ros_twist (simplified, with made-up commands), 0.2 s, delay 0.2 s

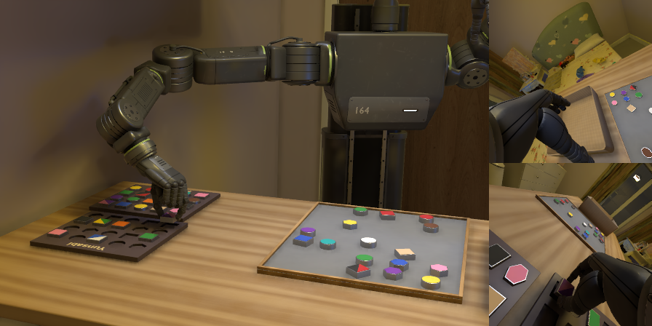R 430 -506 36, 0 0 -100, 40 92 0, 14, tips 13 20 104, 13 57 105, 6 37 56, -8 35 50, -18 34 46. L 510 55 373, 0 0 -100, -100 0 0, 81, tips 13 10 103, 18 -89 104, 3 -90 105, -11 -90 102, -24 -88 86. Base. Camera 1631 -426 415, -97 5 -23, 5 100 1

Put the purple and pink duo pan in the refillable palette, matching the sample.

right_twist: {linear: {x: 0.000, y: 0.000, z: -0.018}, angular: {x: 0.00, y: 0.00, z: 0.00}}
right_gripper: {position: 0.000}
right_thumb: {thumb_x: 0.000, thumb_y: 0.000, thumb_z: 0.000}
right_index: {index_x: 0.000, index_y: 0.000, index_z: 0.000}
right_middle: {middle_x: 0.000, middle_y: 0.000, middle_z: 0.000}
right_ring: {ring_x: 0.000, ring_y: 0.000, ring_z: 0.000}
right_little: {little_x: 0.000, little_y: 0.000, little_z: 0.000}
left_twist: {linear: {x: 0.000, y: 0.000, z: 0.000}, angular: {x: 0.00, y: 0.00, z: 0.00}}
left_gripper: {position: 0.081}
left_thumb: {thumb_x: 0.000, thumb_y: 0.000, thumb_z: 0.000}
left_index: {index_x: 0.000, index_y: 0.000, index_z: 0.000}
left_middle: {middle_x: 0.000, middle_y: 0.000, middle_z: 0.000}
left_ring: {ring_x: 0.000, ring_y: 0.000, ring_z: 0.000}
left_little: {little_x: 0.000, little_y: 0.000, little_z: 0.000}
cmd_vel: {linear: {x: 0.000, y: 0.000}, angular: {z: 0.00}}
